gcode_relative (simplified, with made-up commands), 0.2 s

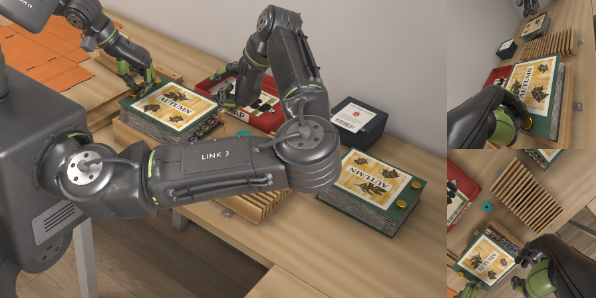R 434 -158 1021, -6 89 -46, 2 -46 -89, 21, tips 15 29 124, 24 64 125, 6 65 125, -10 40 66, -21 39 60. L 430 76 913, 2 0 -100, -66 75 -1, 0, tips 7 -50 117, 24 -57 124, 6 -58 123, -10 -43 56, -22 -42 51. Base. Camera -381 -716 1632, 66 43 -62, 59 -80 7

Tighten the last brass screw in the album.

T1 G91 G1 X-0.3 Y0.4 Z0.2 A0.0 B0.0 C0.0 S20.5
T2 G91 G1 X2.5 Y-1.3 Z3.0
T2 M100 (thumb) -1.3 16.4 8.7
T2 M100 (index) 1.4 -11.2 4.4
T2 M100 (middle) 0.7 -9.3 3.6
T2 M100 (ring) 0.1 1.4 4.0
T2 M100 (little) -0.6 0.2 1.3
